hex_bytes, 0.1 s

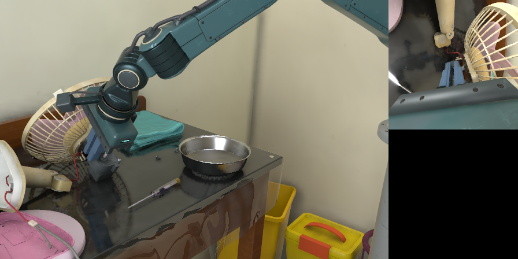R -172 354 812, -40 82 41, -52 -57 64, 6. Camera 426, 1 35 94, 100 -4 0

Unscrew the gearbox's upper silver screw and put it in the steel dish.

8038068028027F2844EFD
